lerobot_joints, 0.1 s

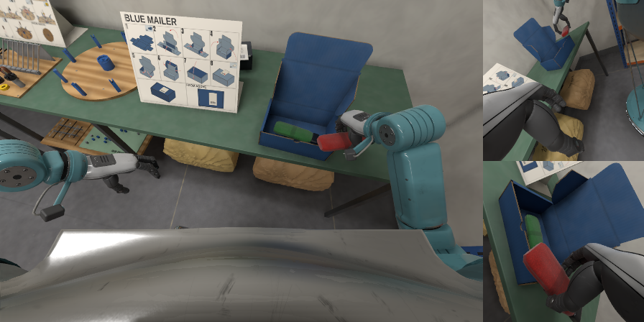R joints 8 27 -2 133 14 -94 2, 423 -314 925, 4 -28 -96, 98 18 -1, 50, tips 15 13 124, 21 78 125, 4 78 125. L joints 68 95 -95 137 76 -29 -12, 294 279 910, -3 -3 -100, -61 80 -1, 71, tips 15 -4 125, 22 -90 126, 4 -90 126. Torso joints 333. Base. Head 0 63. Camera 122 0 1368, 45 0 -89, 0 -100 0
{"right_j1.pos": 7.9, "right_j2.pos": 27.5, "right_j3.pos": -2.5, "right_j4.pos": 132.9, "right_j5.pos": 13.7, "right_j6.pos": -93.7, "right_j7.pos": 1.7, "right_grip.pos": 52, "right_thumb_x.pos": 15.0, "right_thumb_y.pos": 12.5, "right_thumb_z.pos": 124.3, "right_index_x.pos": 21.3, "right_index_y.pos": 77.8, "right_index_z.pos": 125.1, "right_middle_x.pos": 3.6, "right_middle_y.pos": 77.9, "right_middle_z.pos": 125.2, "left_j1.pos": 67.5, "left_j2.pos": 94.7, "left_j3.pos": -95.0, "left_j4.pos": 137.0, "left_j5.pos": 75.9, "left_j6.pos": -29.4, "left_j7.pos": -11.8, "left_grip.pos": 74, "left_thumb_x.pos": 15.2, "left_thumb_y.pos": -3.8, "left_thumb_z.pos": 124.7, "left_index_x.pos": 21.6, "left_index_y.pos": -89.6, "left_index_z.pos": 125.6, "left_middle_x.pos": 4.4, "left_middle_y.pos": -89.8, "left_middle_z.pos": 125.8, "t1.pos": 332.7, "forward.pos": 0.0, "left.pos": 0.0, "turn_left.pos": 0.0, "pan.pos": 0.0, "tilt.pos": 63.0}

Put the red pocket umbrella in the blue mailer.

{"right_j1.pos": 15.2, "right_j2.pos": 19.6, "right_j3.pos": -14.0, "right_j4.pos": 130.4, "right_j5.pos": -2.0, "right_j6.pos": -101.9, "right_j7.pos": 10.8, "right_grip.pos": 37, "right_thumb_x.pos": 16.1, "right_thumb_y.pos": 37.3, "right_thumb_z.pos": 119.4, "right_index_x.pos": 20.9, "right_index_y.pos": 62.1, "right_index_z.pos": 122.2, "right_middle_x.pos": 3.8, "right_middle_y.pos": 68.1, "right_middle_z.pos": 122.8, "left_j1.pos": 67.5, "left_j2.pos": 94.7, "left_j3.pos": -95.1, "left_j4.pos": 136.9, "left_j5.pos": 76.0, "left_j6.pos": -29.3, "left_j7.pos": -11.9, "left_grip.pos": 74, "left_thumb_x.pos": 15.3, "left_thumb_y.pos": -3.9, "left_thumb_z.pos": 124.7, "left_index_x.pos": 21.5, "left_index_y.pos": -89.1, "left_index_z.pos": 125.6, "left_middle_x.pos": 4.5, "left_middle_y.pos": -90.0, "left_middle_z.pos": 125.8, "t1.pos": 332.7, "forward.pos": 0.1, "left.pos": -0.2, "turn_left.pos": 0.0, "pan.pos": 0.0, "tilt.pos": 62.9}
